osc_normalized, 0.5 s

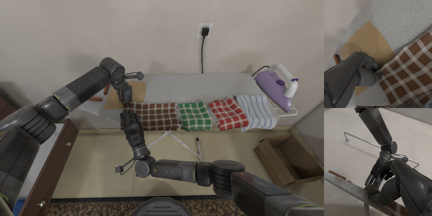R 459 169 905, 88 42 -21, 19 9 98, 53, tips 16 12 124, 21 81 125, 4 81 125, -13 81 122, -27 75 109. L 558 171 905, -37 2 -93, -93 5 37, 0, tips 16 -49 122, 21 -63 125, 4 -64 124, -12 -60 122, -27 -63 109. Base. Head 0 49. Camera 75 2 1439, 65 0 -76, 0 -100 0

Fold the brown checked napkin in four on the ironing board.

[0.000, 0.000, 0.000, 0.000, 0.000, 0.000, 0.21, -0.006, 0.025, 0.000, 0.000, -0.048, 0.000, 0.000, -0.048, 0.000, 0.000, -0.048, 0.000, 0.000, -0.046, 0.000, 0.000, 0.000, 0.000, 0.000, 0.000, 0.000, 0.99, 0.000, 0.000, 0.000, 0.000, 0.000, 0.000, 0.000, 0.000, 0.000, 0.000, 0.000, 0.000, 0.000, 0.000, 0.000, 0.000, 0.000, 0.000, 0.000, 0.000]
